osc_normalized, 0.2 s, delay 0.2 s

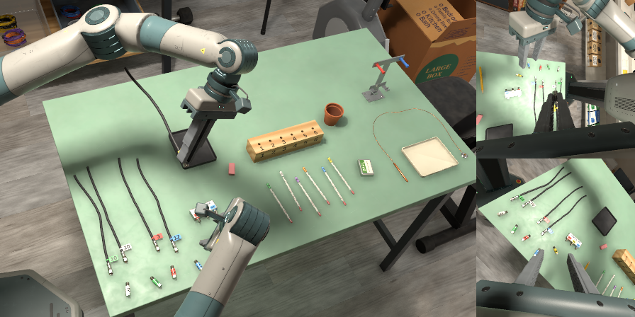R 668 -53 958, -13 43 -89, 63 73 26, 55. L 618 60 1128, -41 -28 -87, -81 -33 49, 9. Camera 473 -627 2071, 22 56 -80, 97 -22 11

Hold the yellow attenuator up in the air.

[0.021, 0.066, -0.068, -0.126, -0.049, 0.171, 0.14, 0.000, 0.000, 0.000, 0.000, 0.000, 0.000, 1.00]
